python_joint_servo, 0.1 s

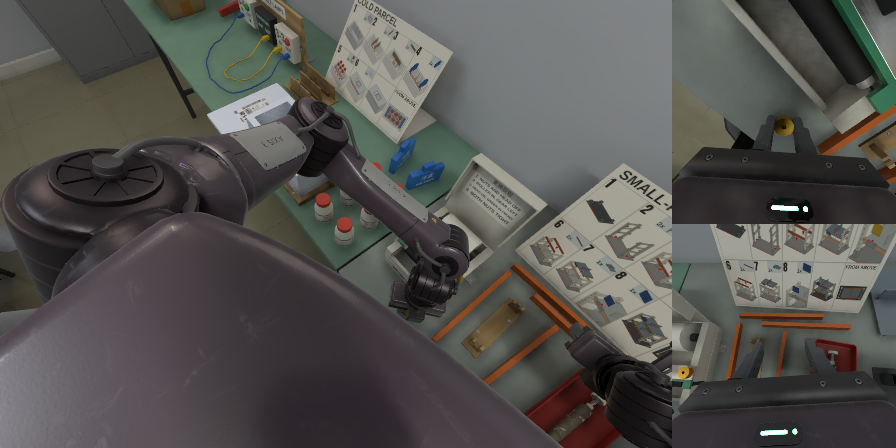R joints 63 72 -98 126 -26 -53 -64, 465 -246 197, 64 -5 -76, -7 -100 0, 59. L joints 62 17 -108 89 -62 -26 8, 351 33 27, 0 0 -100, 49 -87 0, 26. Torso joints 874. Base. Camera 105 42 767, 36 33 -87, 67 -75 0
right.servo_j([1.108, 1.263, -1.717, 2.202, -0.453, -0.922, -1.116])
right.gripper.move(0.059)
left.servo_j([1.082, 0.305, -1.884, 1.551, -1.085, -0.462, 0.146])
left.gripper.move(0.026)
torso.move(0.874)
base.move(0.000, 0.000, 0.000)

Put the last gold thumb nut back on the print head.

right.servo_j([1.108, 1.264, -1.716, 2.203, -0.456, -0.923, -1.114])
left.servo_j([1.089, 0.344, -1.791, 1.641, -1.207, -0.484, 0.556])
left.gripper.move(0.000)
